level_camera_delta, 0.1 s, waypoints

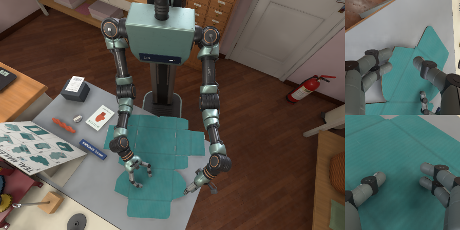R -88 893 55, 52 57 -64, -70 -14 -70, 50, tips 0 -34 145, 12 33 146, -12 33 147. L 138 849 4, -47 77 -44, -69 -63 -36, 29, tips 0 24 145, 12 -22 147, -12 -23 146. Base. Camera 914, 6 90 44, 100 -7 0

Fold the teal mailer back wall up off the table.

R501518502502501504506t500493501i500499500m500499499 L506517498500500499499t500499500i500500500m500499500 B500500500
